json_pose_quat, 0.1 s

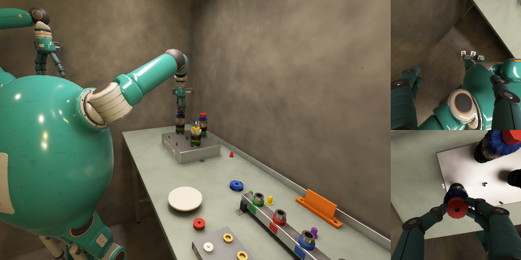R 590 -214 216, 0 0 -100, -78 -63 -1, 29, tips 0 -22 145, 12 23 146, -12 24 146. L 189 266 427, 0 0 -100, 0 -100 0, 126, tips 0 75 145, 12 -74 147, -12 -74 147. Base. Camera -442 -690 489, 89 32 -33, 35 -94 3
{"right": {"position": [0.590, -0.214, 0.216], "rotation": [0.003, -0.902, 0.432, -0.001], "gripper": 0.029, "thumb": [0.000, -0.022, 0.145], "index": [0.012, 0.023, 0.146], "middle": [-0.012, 0.024, 0.146]}, "left": {"position": [0.189, 0.266, 0.427], "rotation": [0.001, 1.000, 0.000, 0.000], "gripper": 0.126, "thumb": [0.000, 0.075, 0.145], "index": [0.012, -0.074, 0.147], "middle": [-0.012, -0.074, 0.147]}, "base": [0.000, 0.000, 0.000]}

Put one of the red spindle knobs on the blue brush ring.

{"right": {"position": [0.591, -0.214, 0.217], "rotation": [0.007, -0.909, 0.416, 0.000], "gripper": 0.032, "thumb": [0.000, -0.025, 0.145], "index": [0.012, 0.025, 0.146], "middle": [-0.012, 0.026, 0.146]}}
